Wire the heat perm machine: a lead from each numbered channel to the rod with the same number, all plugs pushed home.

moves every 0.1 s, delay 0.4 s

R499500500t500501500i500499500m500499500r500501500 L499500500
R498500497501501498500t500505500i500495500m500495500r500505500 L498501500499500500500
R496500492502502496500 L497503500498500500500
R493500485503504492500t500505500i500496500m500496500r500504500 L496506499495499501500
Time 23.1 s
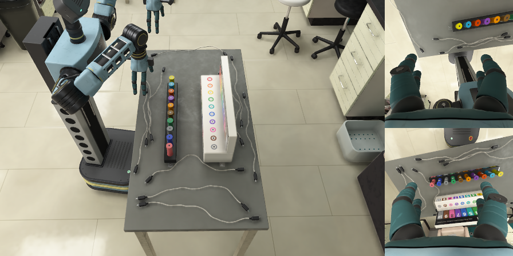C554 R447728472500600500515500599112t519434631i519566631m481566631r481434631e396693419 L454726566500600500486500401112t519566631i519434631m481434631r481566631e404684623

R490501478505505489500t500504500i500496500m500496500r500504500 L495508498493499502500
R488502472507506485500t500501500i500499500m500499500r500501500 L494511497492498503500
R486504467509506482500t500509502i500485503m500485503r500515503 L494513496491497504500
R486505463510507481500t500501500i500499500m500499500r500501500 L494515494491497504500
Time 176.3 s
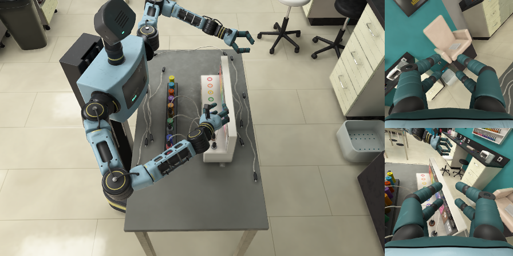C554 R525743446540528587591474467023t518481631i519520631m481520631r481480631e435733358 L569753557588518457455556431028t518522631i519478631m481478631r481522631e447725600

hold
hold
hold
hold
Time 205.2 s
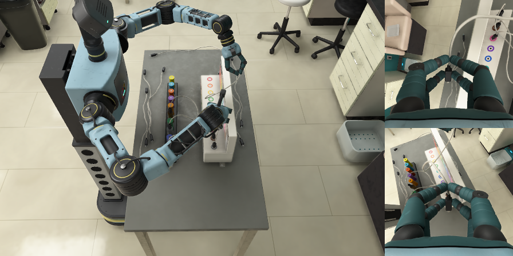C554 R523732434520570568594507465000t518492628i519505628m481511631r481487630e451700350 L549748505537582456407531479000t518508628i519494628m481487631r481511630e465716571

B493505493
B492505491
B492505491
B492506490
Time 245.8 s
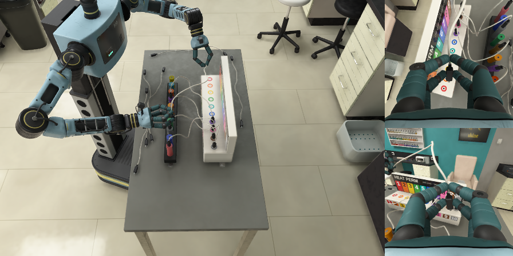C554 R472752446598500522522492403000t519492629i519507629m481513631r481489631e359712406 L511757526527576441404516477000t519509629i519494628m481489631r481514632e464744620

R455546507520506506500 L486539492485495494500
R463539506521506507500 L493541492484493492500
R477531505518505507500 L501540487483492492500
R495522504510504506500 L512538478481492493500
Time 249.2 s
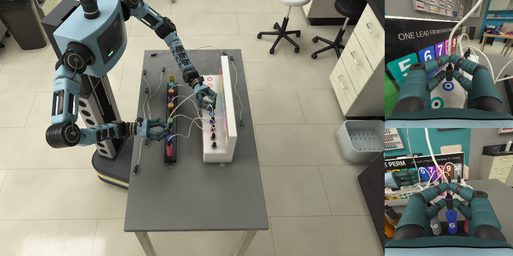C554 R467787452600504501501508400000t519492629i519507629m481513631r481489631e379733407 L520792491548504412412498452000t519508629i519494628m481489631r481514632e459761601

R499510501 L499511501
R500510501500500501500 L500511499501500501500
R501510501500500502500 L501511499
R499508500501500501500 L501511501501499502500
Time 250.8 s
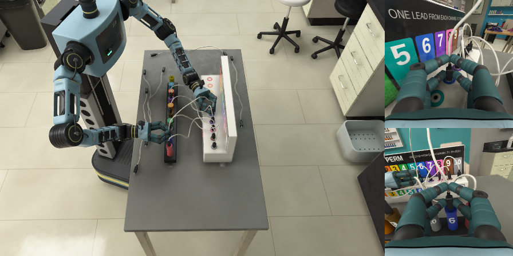C554 R468793452600505501501510400000t519492629i519507629m481514631r481489631e381736409 L521798491548507413413497451000t519508629i519494629m481489631r481514632e460761598

L499507500
L499508501
Rr500528483 L499509501
hold
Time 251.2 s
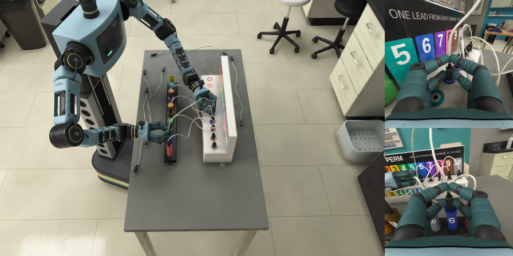C554 R468793452600504501501509400000t519492629i519507629m481514631r481489631e381736409 L521798491548506413413498451000t519508629i519494629m481489631r481514632e459761598

L499510501
hold
hold
hold
R499504501t500512494i500480488m500473486r500525486 L499506501t500489495i500517490m500526486r500472485
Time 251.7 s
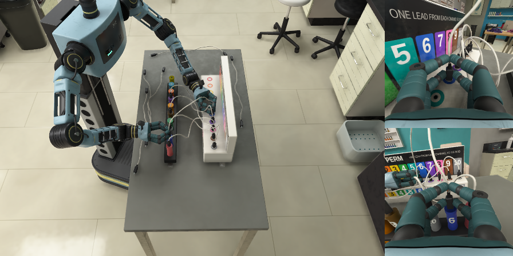C554 R468793452600504501501509400000t519492629i519507629m481514631r481489631e381736409 L521798491548506413413498451000t519508629i519494629m481489631r481514632e460761598

R499502501t500502498i500493495m500486493r500512493 L499502501t500499499i500505497m500512494r500486493
Rt500490502i500509501m500502499r500495499 Lt500510502i500490502m500495499r500502498
Rt500486502i500515502m500508500r500489500 Lt499514502i500485502m500489499r500508499
Rt500485503i500517503m500509501r500489501 L499502501t499515503i500483503m500489500r500509500
R498499502t500492501i500512502m500508501r500491501 L499498502t500507501i500488502m500491500r500508500
R494498501t500498500i500505500m500503500r500496500 L494496509i500495500m500497500r500503500
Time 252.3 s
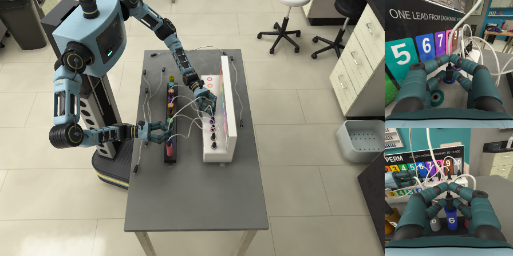C554 R468793452600505501501510400000t518492629i519507629m481514631r481488631e381736409 L521798491548507413413498451000t519508629i519493629m481488631r481514632e459761598

R490497501i500501500r500499500 L490494517501500501500i500499500
R484496500m500499500 L485491527503500502500
R479494501r500501500 L480487536506500504500
R474491501 L474482544510500506500
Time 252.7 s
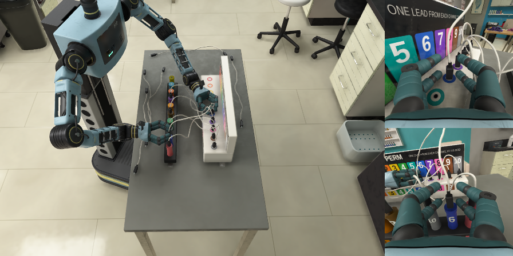C554 R468794452600506501501510400029t519477631i519522631m481523631r481478631e381736409 L521798491548508413413497451029t518523631i519478631m481478631r481522631e459761599

R471488500500500501500 L470478550515501508500e449502546
R469486500500500502500 L470476555518501509500e449498544
R469485500500500503500 L473477558520501510500
R469485500500500503500 L481481560522500511500
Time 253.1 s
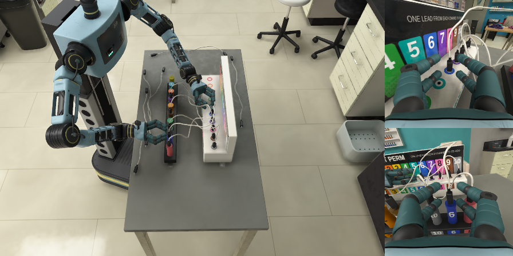C554 R463792452600506501501510400029t519478631i519523631m481522631r481478631e378734408 L516795500548513413413497451028t519522631i519477631m481478631r481523631e454761608

R469485500500500503500 L489484560522500512500
R470484500499499501500 L495486559522501511500
R475482500498497499500 L499486555522502510500
R490474501497494494500 L502483546522506507500
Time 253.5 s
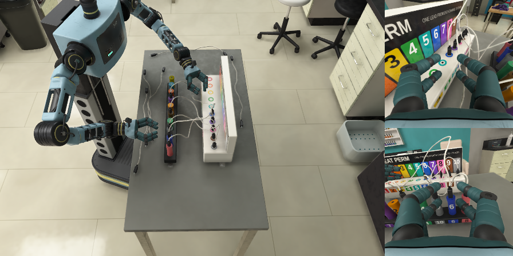C554 R453788452600509501501510400029t519478631i519523631m481522631r481478631e371729407 L507789518545535418413497451028t519522631i519477631m481478631r481523631e439761623

R508467502496492490500 L504480536521509505500
R529461502495491488500 L507478526519510503500
R544458502495491489500 L509477519516510501500
R552457501495493492500 L509477515514509500500
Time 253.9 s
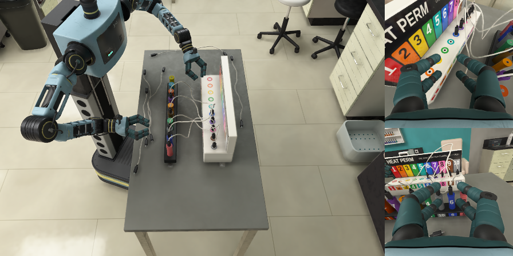C554 R444782452599510503502508400029t519478631i519523631m481522631r481478631e362721406 L505784537538560429412499452028t519522631i519478631m481478631r481523631e439746637

R554457501495495494500 L509478513512509500500
R555457500494496496500 L509478512511509500500
R555457500493496498500 L509480512511509500500
R556458500493495501500 L511481512511509500500
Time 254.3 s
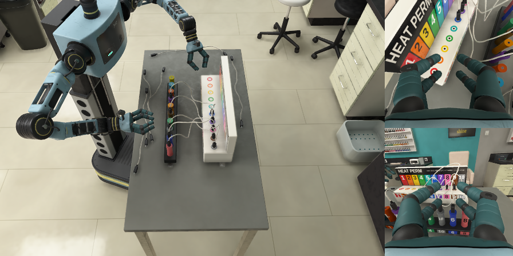C554 R453770453599499513513502401029t519478631i519523631m481522631r481478631e360717406 L507778546529574440407506463028t519522631i519478631m481478631r481523631e446733641

R556460501493493504500 L512484513511509500500
R551465502492492506500 L512488512511509500500
R545471503492490506500e525497497 L512491512510508500500
R534478503494491506500e521495497 L510495509508507500500
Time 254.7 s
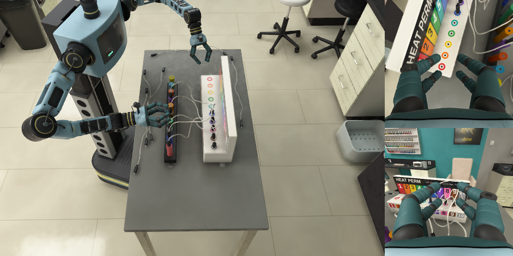C554 R472756452598496518518495402029t519478631i519523631m481522631r481478631e364717405 L510771550523582447404510473028t519522631i519478631m481478631r481523631e450731639

R525484503495492505500e518495498 L508497507506505500500
R514491502 L504499504504503500500
hold
R501498500 L500499501
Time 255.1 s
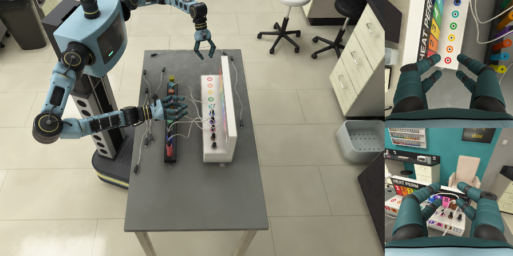C554 R488745453596504527527487405029t519478631i519523631m481522631r481478631e371717404 L515767554518588455402512484028t519522631i519478631m481478631r481523631e455732636

L499499501
hold
hold
hold
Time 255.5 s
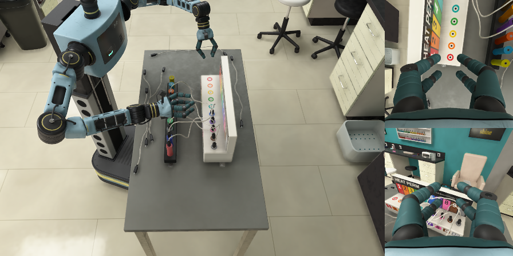C554 R494742454594509532533485407029t519478631i519523631m481522631r481478631e376716404 L516767556516590459401513489028t519522631i519478631m481478631r481523631e457733634

hold
R499500500
hold
hold
R499500500
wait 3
B503501504
B511502515
B523505530
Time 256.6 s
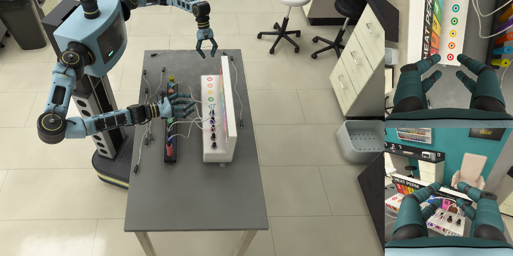C554 R494743453594509532533485407029t519478631i519523631m481522631r481478631e376716404 L517767556517590459402513488028t519522631i519478631m481478631r481523631e457733634

B535508545
B544511556
B548512562
B548512563
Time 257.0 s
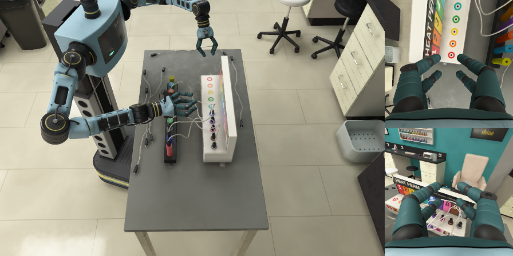C554 R498742456593508535536485408029t519478631i519523631m481522631r481478631e380716403 L518766559518590459402513486028t519522631i519478631m481478631r481523631e457733635

B546511560
B540510552
B531508541
B519505526
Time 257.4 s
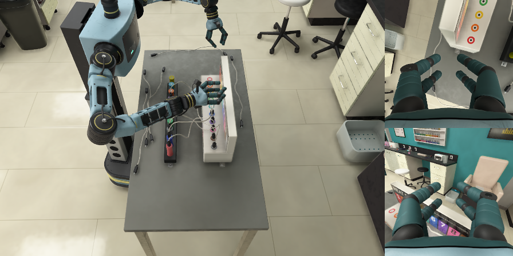C554 R531743476586509550551486415029t519478631i519523631m481522631r481478631e418716403 L533767581524590463406513469028t519522631i519478631m481478631r481523631e458733644

hold
hold
hold
hold
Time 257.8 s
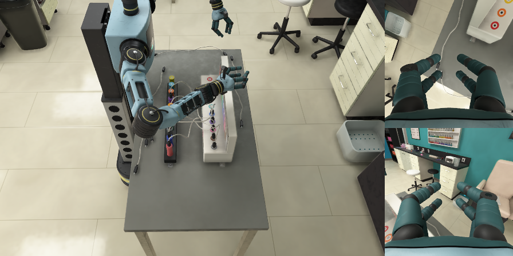C554 R553743497578509562562486423029t519478631i519523631m481522631r481478631e456716409 L540767601529590467411513456028t519522631i519478631m481478631r481523631e457733654

hold
hold
hold
hold
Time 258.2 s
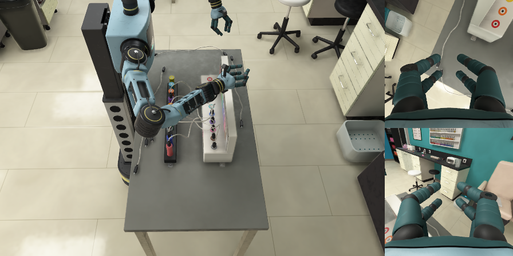C554 R552742498578508562563485424029t519478631i519523631m481522631r481478631e459716410 L539766602530590467411513455028t519522631i519478631m481478631r481523631e457733655

hold
hold
hold
hold
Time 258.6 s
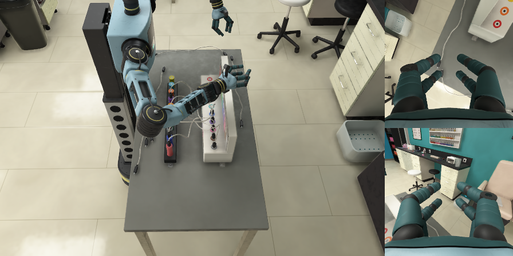C554 R554743498578509562563485424029t519478631i519523631m481522631r481478631e460716411 L540767602530590467411513455028t519522631i519478631m481478631r481523631e457733655

R503500501498498501500 L501501502501501500500
R507500502496496502500 L502502505502502501500
R513501503493493504500 L505504508504503502500
R518504503490490505500 L508507510506504503500
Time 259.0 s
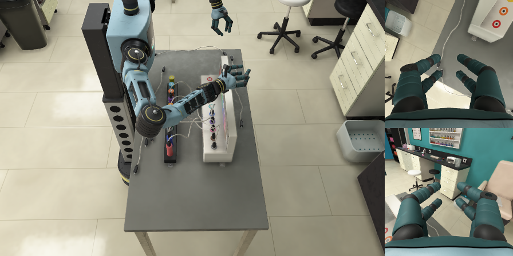C554 R554743498578509562563485424029t519478631i519523631m481522631r481478631e460716411 L540767602530590467411513455028t519522631i519478631m481478631r481523631e457733655

R521508501487488507500 L510510512507506503500
R521513499484487509500 L511512513507506503500
R519518495482487510500 L511515513508506504500
R517522492481488511500 L511517513508506504500
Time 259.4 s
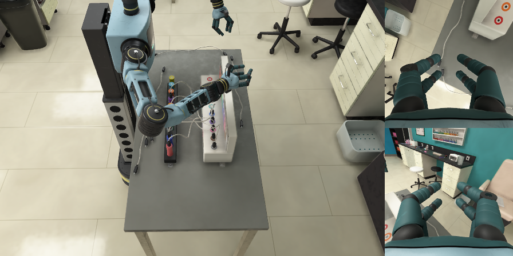C554 R556743499574514566567484428029t519478631i519523631m481522631r481478631e462715411 L541768604528591469410513458028t519522631i519478631m481478631r481523631e458734654

R514526489480489512500 L511518512507505504500
R512529488479490512500 L510519511507505504500
R509530487479491512500e525485517 L510520511507505504500
R507531488479492511500 L509520511507505503500
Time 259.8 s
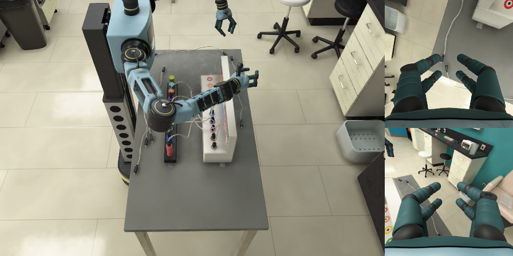C554 R563748499561533572579479442029t519478631i519523631m481522631r481478631e469712414 L545772608522594475407512465028t519522631i519478631m481478631r481523631e463736652

R504531489479492511500 L509521510507505503500
R502531489478492510500 L508521509506504503500
R500531490478492510500 L508521508506504503500
R499532491477492510500 L508521507506504503500
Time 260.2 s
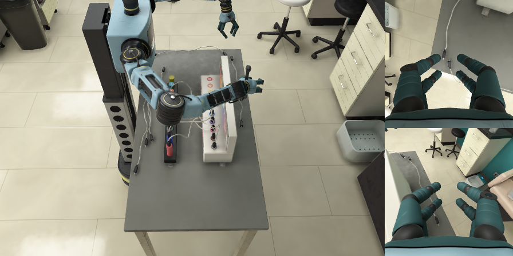C554 R567759495547556568588479457029t519478631i519523631m481522631r481478631e477708418 L549779612516597481405510472028t519522631i519478631m481478631r481523631e468737648

R498532492478492509500 L508521507506505503500
R498533492478492509500 L507522506506505503500
R497533493478491509500 L507522506506504503500
R496533493477491509500e526499534 L506522505506504503500
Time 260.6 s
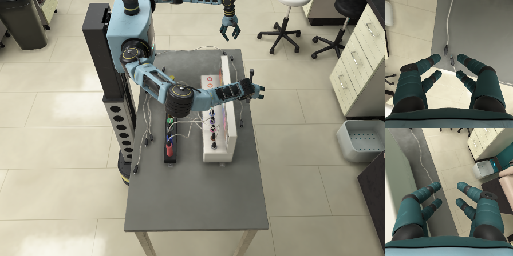C554 R568770491533576556594481471029t519478631i519523631m481522631r481478631e484705424 L552786615511599487403508477028t519522631i519478631m481478631r481523631e472739645

R496534494477491508500e524499536 L506522504506504503500
R496534494477492508500e523508536 L505522503506505503500
R496534495477492508500e522516537 L504522501506505503500
R496535496478492508500e519518538 L504522500506504503500
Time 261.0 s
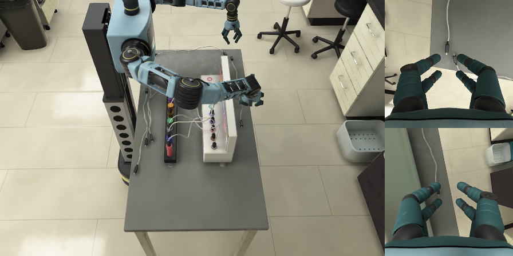C554 R567781488519591537598486484029t519478631i519523631m481522631r481478631e492704432 L555794618507600493402505483028t519522631i519478631m481478631r481523631e476741641

R495536498481493507500e517523539 L503525498505503503500
R495537501484495506500e513527536 L503527495504503502500
R496533503489496504500e508529528 L501526494503502501500
R497528505493498502500e504524522 L501523493
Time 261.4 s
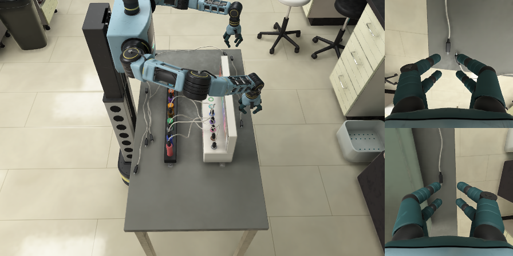C554 R566793486507599514600493497029t519478631i519523631m481522631r481478631e500705443 L557802619502600499401502488028t519522631i519478631m481478631r481523631e480742637

R497518504e503515515 L499515495501501500500
hold
hold
hold
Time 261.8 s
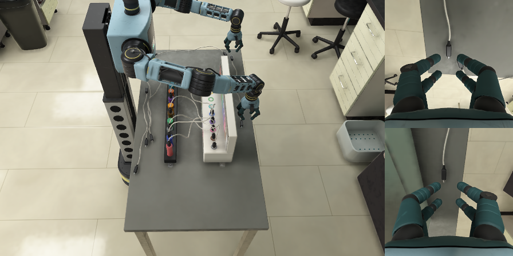C554 R565805486500600497600500504029t519478631i519523631m481522631r481478631e504713454 L558811618500600504400500492028t519522631i519478631m481478631r481523631e483744631

hold
R497506502 L499503497
R495514505500502500500 L500507495
R492523509500503500500 L500512492
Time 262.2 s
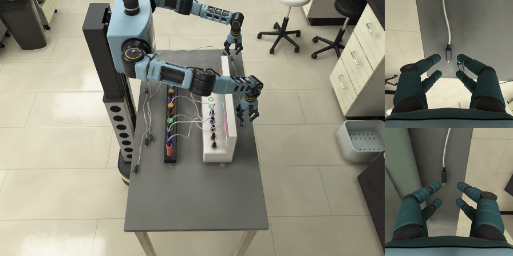C554 R565808487500600495600500504029t519478631i519523631m481522631r481478631e505716458 L558813617500600504400500492028t519522631i519478631m481478631r481523631e484745630

R490529512500504500500 L501516490
R491532516500503499500 L501520487
R493531518500503499500 L500523486
R495526515 L500522488
R497520510 L499519492
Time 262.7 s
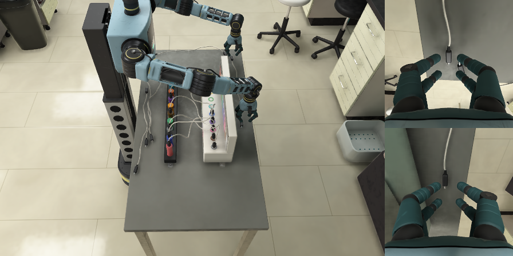C554 R564812488500600495600501502029t519478631i519523631m481522631r481478631e505719459 L558816616500600504400500492028t519522631i519478631m481478631r481523631e484746628

R498512505 L499511496
R498506502 L498505497
hold
hold
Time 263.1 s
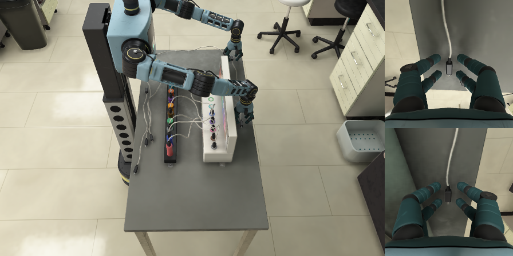C554 R562823493500600495600500499029t519478631i519523631m481522631r481478631e505726465 L559823611499600504400500492028t519522631i519478631m481478631r481523631e486748623

Li500501500
hold
Rt500504500i500495500m500495500r500505500 Lt500496500i500505500m500504500r500495500
hold
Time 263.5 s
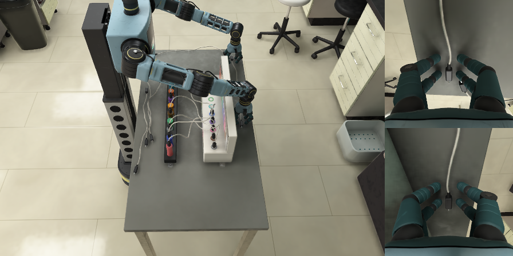C554 R562825495500600495600499498028t519478631i519522631m481522631r481478631e504728467 L558825610500600504400500492028t519522631i519478631m481478631r481523631e486748621

Rm500495500 L500502500t500496500m500504500
R498503500t500504500i500495500m500495500r500505500 Lt500496500i500505500m500504500r500495500
Rm500495500r500505500 L499502500t500496500m500504500r500495500
Rt500504500i500496500m500495500 Lt500496500i500505500m500504500r500495500
Rt500504500i500496500m500495500r500505500 Lt500496500i500505500m500504500r500495500
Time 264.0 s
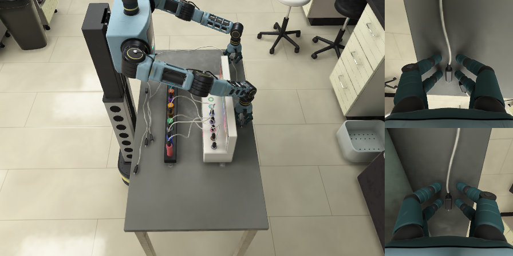C554 R562825495500600496600499498023t518481631i519520631m481518631r481482631e504729467 L558825610500600504400500492022t519519631i519480631m481481631r481519631e486748621

Ri500496500m500499500r500499500 Lt500496500m500504500r500495500
Rt500504501i500496501r500499500 Lt500496500i500504500m500499500r500501500
Rt500504500i500501500m500500499 Lt500496500i500504500m500499500r500501500
Rt500503499i500494498m500491497r500509497 Lt500496498i500508497m500510496r500490496
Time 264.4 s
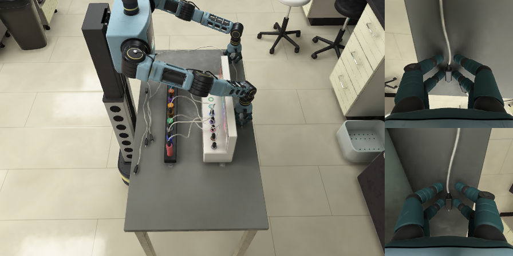C554 R562825495501600496600499498018t518484631i519518631m481514631r481485631e504729467 L559825610500600504400500492015t519515631i519484631m481485631r481514631e486748621

Rt500514493i500476489m500474487r500526488 Lt500486493i500523488m500526487r500473486
Rt500522487i500463478m500462476r500538476 Lt500478487i500534477m500538476r500461475
R499502499t500523486i500465476m500459470r500540471 Li500529480m500536477r500464476
Rt500520488i500471480m500462473r500537474 Li500530479m500536476r500464475
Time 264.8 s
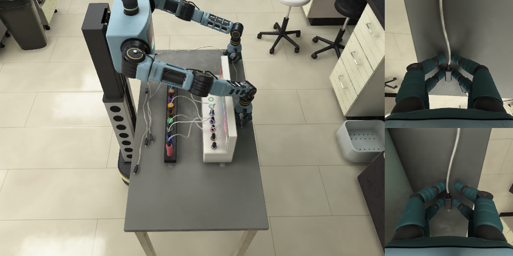C554 R562825495501600496600499498013t518488631i519517631m481514631r481484631e504729467 L559825610500600504400500492007t519511631i519488631m481484631r481514631e486748621

Rm500462474r500537475 Lm500536477
Rt500519489i500472481 Li500529480r500464476
hold
hold
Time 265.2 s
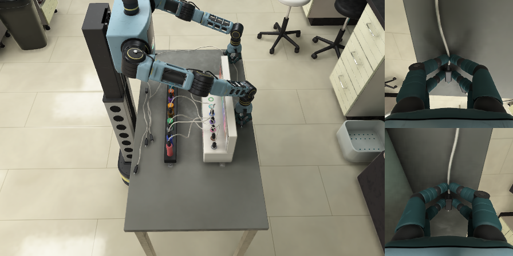C554 R562826495500600495600500499000t518493629i519507628m481512631r481488631e504729468 L558826610500600504400500492000t519508629i519493629m481487630r481511630e486748621

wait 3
R499497500 L499496499
R500490501 L499489499
R503479503 L499478496
R506467506501500500500e504481497 L499468494
R508458509503501497500m500462475e505474492 L498460491498499500500t500481489
R510452512506502493500e503467484 L497457489496499499500
R510451515510503489500r500536476e500466475 L496458487494498499500
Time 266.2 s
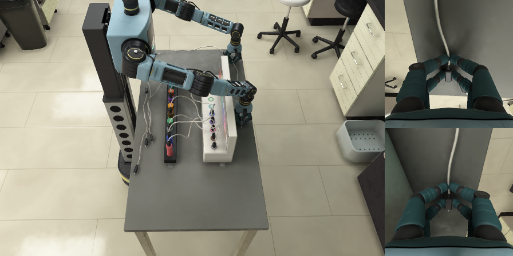C554 R562825495500600495600500499000t518492629i519507628m481512631r481488631e504728467 L559825610500600504400500492000t519508629i519493629m481487630r481511631e486748622

R509452515513504486500e498467471 L495462488493498499500
R506454515514504485500 L494466488492498499500
R504456515515504484500i500473482 L494468488491498498500
R502460515515504485500m500463475 L494471489491498498500
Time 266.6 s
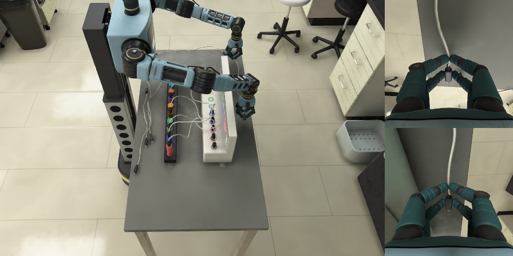C554 R565813498503600498600497498000t518492629i519507628m481512631r481488631e506720464 L559814608500600502400500492000t519508629i519493629m481487630r481511631e485746626

R501464514514503487500 L494474490492498499500
R501470511511502490500 L495478492493498499500e498495507
R500477509509502492500 L496483493495499499500
R500485506506501494500 L497488495496500499500
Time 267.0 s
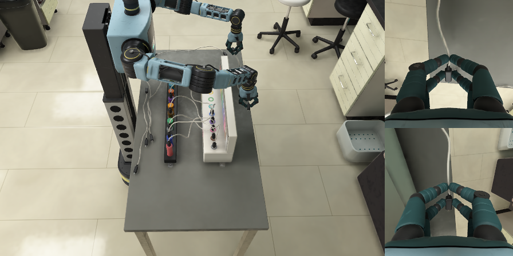C554 R568798503520597511598481492000t518492629i519507628m481512631r481488631e504709454 L557802604502600494401501489000t519508629i519493629m481487630r481511631e483745631

R499491503504501497500
R499496501
hold
hold
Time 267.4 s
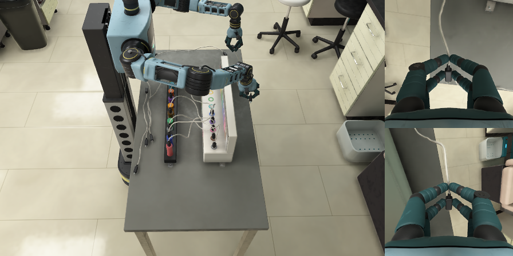C554 R569787508533591523594470485000t518492629i519507628m481512631r481488631e501704447 L556794600504599486401502487000t519508629i519493629m481487630r481511631e481744634

Rt500519489
hold
hold
hold
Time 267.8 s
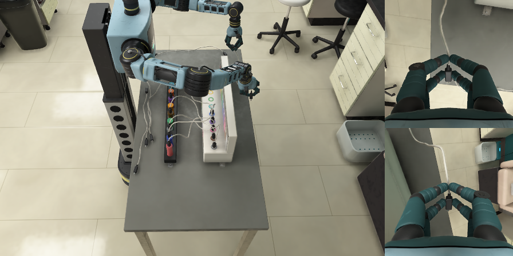C554 R570785509536590526593468483000t518492629i519507628m481512631r481488631e500703445 L556793600504599484401502487000t519508629i519493629m481487630r481511631e481743634

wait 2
R499494502502500498500 L497495497499499500500t500480489
R498488504505501496500 L496491495497499500500
R498479508509501493500e494492490 L494484492495499499500
R496473510513501491500 L492479490493499498500
R494467513517501490500 L490475487491498498500t500481489
R490464515520500490500 L487472484490498498500
R486462516522500491500 L485471481489499498500
